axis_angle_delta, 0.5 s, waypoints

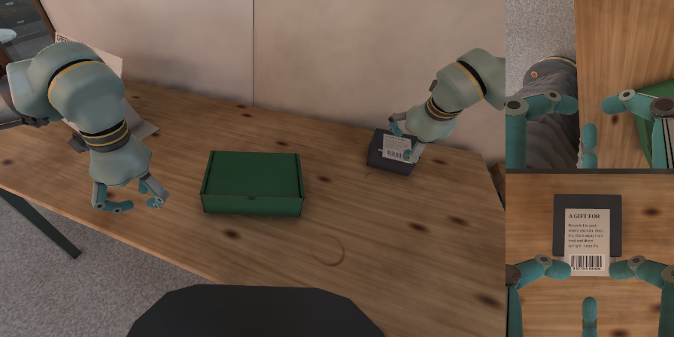R 607 -383 131, 41 -15 -90, -72 -66 -22, 47, tips 0 -31 132, 27 16 132, -27 16 132. L 386 225 150, 0 0 -100, 99 17 0, 30, tips 0 23 133, 20 -11 133, -20 -11 132. Base. Head 2 45. Camera 107 2 522, 71 2 -70, 3 -100 0

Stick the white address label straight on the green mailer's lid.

right position: 1.1 0.0 -5.2; thumb: 0.0 0.0 0.0; index: 0.0 0.0 0.0; middle: 0.0 0.0 0.0
left position: 0.0 0.0 0.0; gripper: 3.0; thumb: 0.0 0.0 0.0; index: 0.0 0.0 0.0; middle: 0.0 0.0 0.0
base: 0.0 0.0 0.0
head: -0.1 0.0
